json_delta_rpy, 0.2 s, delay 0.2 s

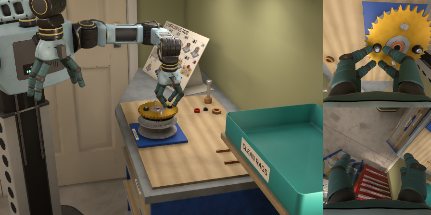R 561 -191 372, 0 0 -100, 0 100 0, 112, tips 19 -66 131, 19 66 131, -19 66 131, -19 -66 131. L 452 335 137, -6 4 -100, -48 -88 0, 20, tips 19 19 131, 19 -17 131, -19 -9 128, -19 10 128. Base. Camera 1507 -716 785, -66 63 -41, 69 72 0

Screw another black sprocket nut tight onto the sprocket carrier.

{"left": {"position": {"x": 0.0, "y": -1.1, "z": -0.5}, "rotation": {"roll": 0.0, "pitch": 0.0, "yaw": 5.5}, "grip": 0.20, "middle": {"middle_x": 0.0, "middle_y": -1.2, "middle_z": 0.1}, "ring": {"ring_x": 0.0, "ring_y": 1.2, "ring_z": 0.2}}}
